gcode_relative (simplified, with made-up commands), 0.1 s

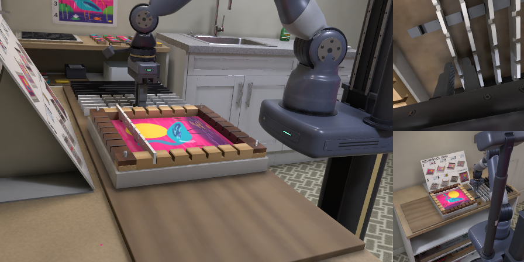R 522 -96 41, 0 0 -100, 6 -100 0, 16. Base. Camera 740 858 329, -35 -87 -34, -94 34 9

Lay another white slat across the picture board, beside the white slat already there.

G91 G1 X0.3 Y-0.4 Z-1.1
